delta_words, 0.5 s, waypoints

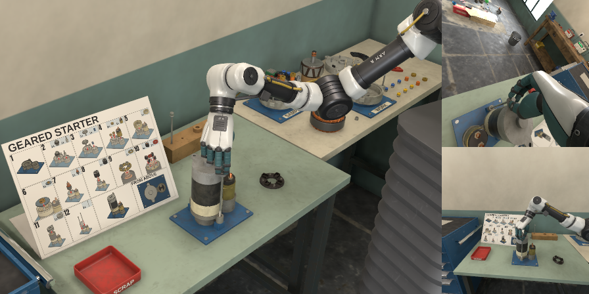R 50 902 1259, 0 100 1, -10 1 -100, 3, tips 15 38 123, 24 57 125, 6 56 125, -10 40 64, -21 39 57. Base. Camera 1107, 3 56 83, 100 -5 0

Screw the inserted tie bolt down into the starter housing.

R right 3 up 1 near 1 cw 58 tipleft 1 close 3t502513495i497489496m500492496r500500494l501501496 B500500500
